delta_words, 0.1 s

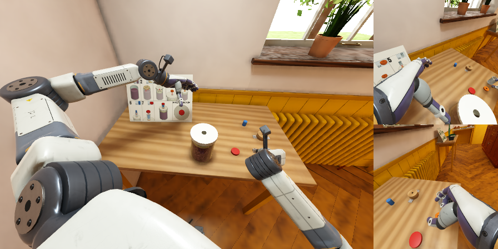R 337 467 314, 6 73 68, 100 0 -8, 32, tips 15 14 124, 15 79 125, 6 44 74, -10 40 66, -21 39 60. L 17 318 512, 57 77 -30, -47 0 -88, 96, tips 15 31 112, 21 -125 112, 4 -125 113, -12 -126 110, -29 -121 89. Base. Head 36 44. Camera 578, 0 70 72, 100 0 0

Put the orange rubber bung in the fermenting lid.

R right 9 down 43 near 2 tipnear 3 cw 8 tipleft 1 close 1t500500500i500500500m500499500r500500500l500500500 L right 0 tipaway 0t500500500i500500500m500500500r500500500l500500500 B500500500 E499500
